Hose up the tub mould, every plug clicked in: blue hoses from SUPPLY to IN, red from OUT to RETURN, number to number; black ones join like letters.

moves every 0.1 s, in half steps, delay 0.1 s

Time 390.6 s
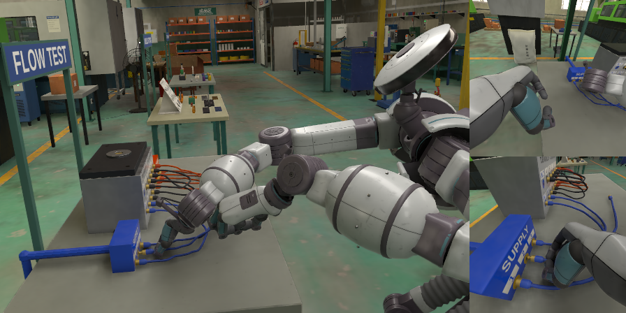C516 R433664557445583489497512599000t524546634i528565636m509556578e534600622 L496614487488583554598500521009t524462633i526421635m509446593e615593388

R491498499
hold
hold
hold
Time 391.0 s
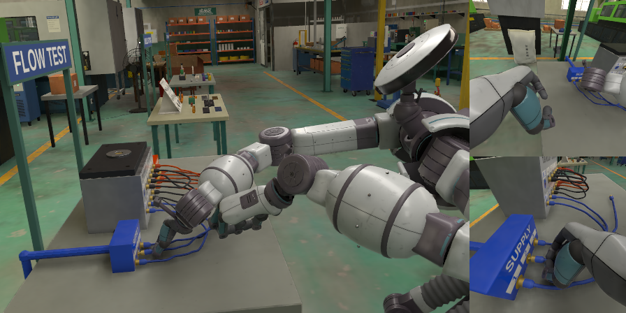C516 R432664556445583489497512599000t524546634i528565636m509556578e534600622 L496614487488583554598500521009t524462633i526421635m509446593e615593388

hold
hold
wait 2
R496504501
R494508500
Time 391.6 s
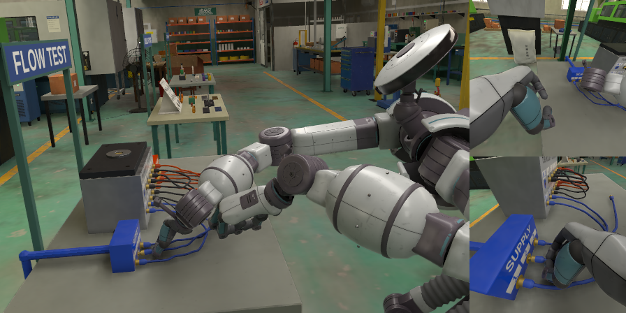C516 R432664556445583489497512599000t524546634i528565636m509556578e534600622 L496614487488583555598500521009t524462633i526421635m509446593e615593388

R489510499
R483508499
R477504501
R477500499
